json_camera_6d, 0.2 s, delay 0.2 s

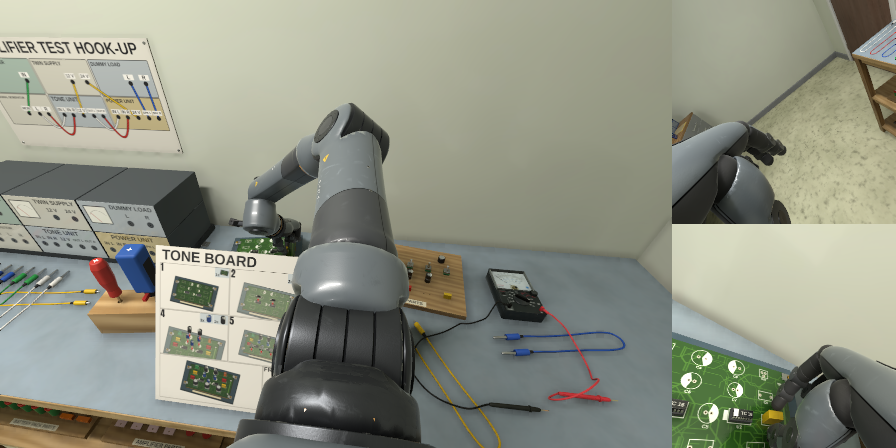R -149 70 891, 3 77 63, 39 -59 71, 5, tips 17 32 123, 25 62 125, 6 45 63, -14 43 56. L -531 337 -87, 0 81 58, 99 7 -10, 96, tips 17 13 122, 29 -106 123, 6 -107 125, -18 -107 121. Base. Head -83 35. Camera 608, 0 -81 -58
{"right": {"position": [-0.149, 0.070, 0.891], "rotation": [-0.922, -0.227, 0.314, 0.387, -0.593, 0.706], "gripper": 0.005, "thumb": [0.017, 0.032, 0.123], "index": [0.025, 0.062, 0.125], "middle": [0.006, 0.045, 0.063], "ring": [-0.014, 0.043, 0.056]}, "left": {"position": [-0.531, 0.337, -0.087], "rotation": [0.121, -0.576, 0.808, 0.993, 0.070, -0.098], "gripper": 0.096, "thumb": [0.017, 0.013, 0.122], "index": [0.029, -0.106, 0.123], "middle": [0.006, -0.107, 0.125], "ring": [-0.018, -0.107, 0.121]}, "base": [0.000, 0.000, 0.000], "head": [-1.450, 0.619]}

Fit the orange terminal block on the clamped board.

{"right": {"position": [-0.126, 0.051, 0.872], "rotation": [-0.907, -0.245, 0.341, 0.419, -0.585, 0.694], "gripper": 0.005, "thumb": [0.017, 0.030, 0.124], "index": [0.025, 0.061, 0.125], "middle": [0.006, 0.044, 0.071], "ring": [-0.014, 0.040, 0.063]}, "left": {"position": [-0.532, 0.337, -0.087], "rotation": [0.121, -0.576, 0.809, 0.993, 0.070, -0.099], "gripper": 0.096, "thumb": [0.017, 0.013, 0.122], "index": [0.029, -0.106, 0.123], "middle": [0.006, -0.107, 0.125], "ring": [-0.018, -0.107, 0.121]}, "base": [0.000, 0.000, 0.000], "head": [-1.447, 0.619]}
